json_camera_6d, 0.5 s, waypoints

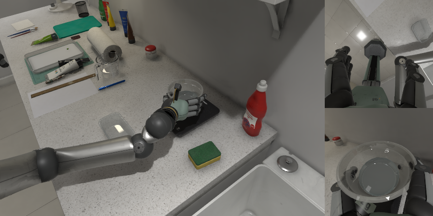R 86 -36 869, 41 -37 83, 91 24 -35, 99, tips 0 -63 147, 23 68 148, 0 54 147, -23 50 148. L -508 -130 647, 7 73 68, 98 7 -18, 126, tips 0 76 145, 23 -74 147, 0 -74 147, -23 -74 147. Camera 1592, -8 -73 -68
{"right": {"position": [0.086, -0.036, 0.869], "rotation": [0.066, -0.897, -0.438, 0.908, 0.236, -0.346], "gripper": 0.099, "thumb": [0.000, -0.063, 0.147], "index": [0.023, 0.068, 0.148], "middle": [0.000, 0.054, 0.147], "ring": [-0.023, 0.050, 0.148]}, "left": {"position": [-0.508, -0.130, 0.647], "rotation": [0.182, -0.683, 0.707, 0.981, 0.072, -0.182], "gripper": 0.126, "thumb": [0.000, 0.076, 0.145], "index": [0.023, -0.074, 0.147], "middle": [0.000, -0.074, 0.147], "ring": [-0.023, -0.074, 0.147]}}

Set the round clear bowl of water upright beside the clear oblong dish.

{"right": {"position": [0.035, 0.018, 0.795], "rotation": [0.045, -0.901, -0.432, 0.924, 0.202, -0.325], "gripper": 0.084, "thumb": [0.000, -0.053, 0.148], "index": [0.023, 0.066, 0.149], "middle": [0.000, 0.042, 0.147], "ring": [-0.023, 0.047, 0.148]}, "left": {"position": [-0.508, -0.130, 0.648], "rotation": [0.182, -0.683, 0.707, 0.981, 0.073, -0.182], "gripper": 0.126, "thumb": [0.000, 0.076, 0.145], "index": [0.023, -0.074, 0.147], "middle": [0.000, -0.074, 0.147], "ring": [-0.023, -0.074, 0.147]}}
